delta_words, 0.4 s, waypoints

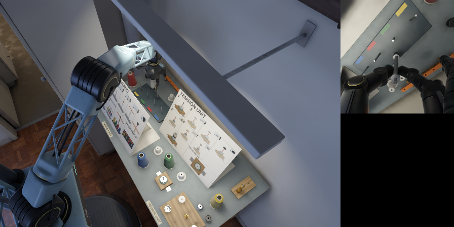R -101 1026 884, 0 100 0, 21 0 98, 5, tips 0 -19 175, 30 96 176, 0 10 177, -30 96 176. Base. Camera 1982, -2 83 55, 100 2 0

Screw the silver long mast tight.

R left 1 up 1 cw 5 close 5t500517492i500498501m500472485r500498501 B500500500
